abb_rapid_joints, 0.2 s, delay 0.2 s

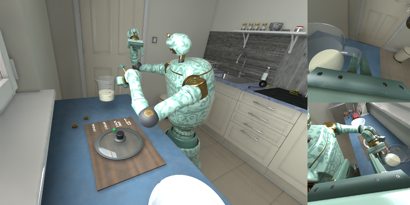R joints 92 34 -17 109 -102 127 -56, 415 -133 406, -13 81 -57, 99 16 1, 62. L joints 80 25 -59 117 -140 70 -4, 530 -65 203, 36 -78 -51, -91 -41 -3, 10. Torso joints 184. Base. Camera 514 903 526, -22 -88 -42, -98 19 12
T_ROB_R: MoveAbsJ [91.7,33.7,-17.2,108.9,-102.3,126.5,-55.8], vmax, fine, tool0;
T_ROB_R: g_MoveTo 61.6;
T_ROB_L: MoveAbsJ [80.0,25.2,-58.9,116.8,-140.1,69.7,-3.6], vmax, fine, tool0;
T_ROB_L: g_MoveTo 9.8;
Set_torso [184.3];
Set_base [0.0,0.0,0.0];

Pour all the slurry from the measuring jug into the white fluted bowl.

T_ROB_R: MoveAbsJ [92.0,33.3,-17.4,109.0,-102.5,126.4,-55.3], vmax, fine, tool0;
T_ROB_L: MoveAbsJ [79.8,25.8,-59.0,117.7,-141.0,69.2,-3.7], vmax, fine, tool0;
T_ROB_L: g_MoveTo 0.0;
Set_base [-1.5,5.9,1.3];
